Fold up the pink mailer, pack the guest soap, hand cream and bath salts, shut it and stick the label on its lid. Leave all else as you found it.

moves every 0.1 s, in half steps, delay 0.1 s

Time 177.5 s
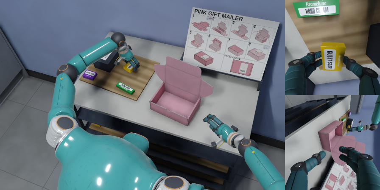C553 R554779414455546576458413527034t500474645i512525647m488525647e586722301 L463795517516597519424500565046t500533645i512469646m488469647e392743463

L526472388497492499500e474482497
L542478393497490499500
L562482403498492501500
L584490422498494501500
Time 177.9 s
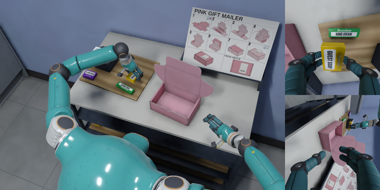C553 R554779414455546576458413527034t500474645i512525647m488525647e586722301 L470789494515597520420500560046t500533645i512469646m488469647e392741463

L598498437498494501500
L606500444498494501500
L608500448500494500500
L606502449499494498500
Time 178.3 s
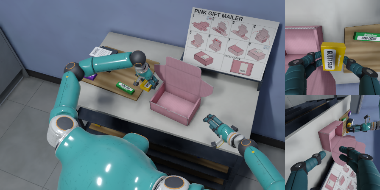C553 R554779414455546576458413527034t500474645i512525647m488525647e586722301 L492788480513597520417500556046t500533645i512469646m488469647e414743464

L606500449499494498500
L606500449500494500500
L600502454502496499500
L561502471502498499500
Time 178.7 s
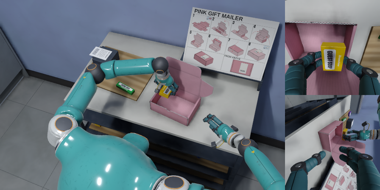C553 R554779414455546576458414527034t500474645i512525647m488525647e586722301 L516789469512597520415500552046t500533645i512469646m488469647e437743459

L520500490
hold
hold
hold
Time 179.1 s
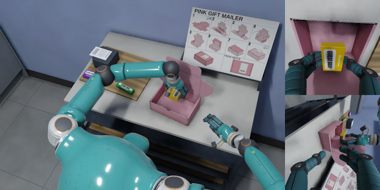C553 R553779414455546576458413527034t500474645i512525647m488525647e586722301 L521789467512597521414500552046t500533645i512469646m488469647e440743458

hold
L500498500
L500498500
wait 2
L502540499
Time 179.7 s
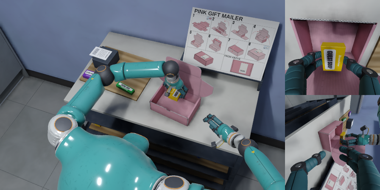C553 R554779414455546576458413527034t500474645i512525647m488525647e586722301 L521789467513597521414500552046t500533645i512469646m488469647e440743458

L500582500500502500500e496536495
L498600501
L500590500
L500570500500502500500
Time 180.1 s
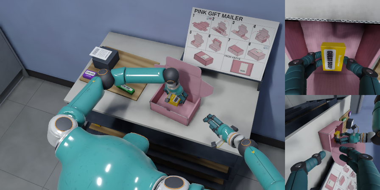C553 R554779414455546576458413527034t500474645i512525647m488525647e586722301 L521806467513597521415500552046t500533645i512469646m488469647e439752456

L500542500
L500518500
L500506500
L500500500
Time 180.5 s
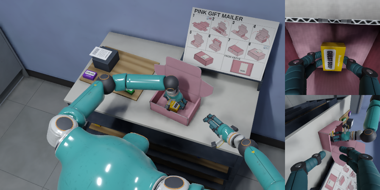C553 R554779414455546576458413527034t500474645i512525647m488525647e586722301 L521814467513597521415500553046t500533645i512469646m488469647e439755455

hold
hold
R502496504503500501500
R503490512504504503500
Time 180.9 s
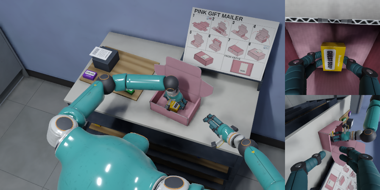C553 R554779414455546577458413526034t500474645i512525647m488525647e586722301 L521814467513597521415500553046t500533645i512469646m488469647e439755455

R506480522506508504500
R508468531509510505500
R513458540512514507500
R517448549515520508500
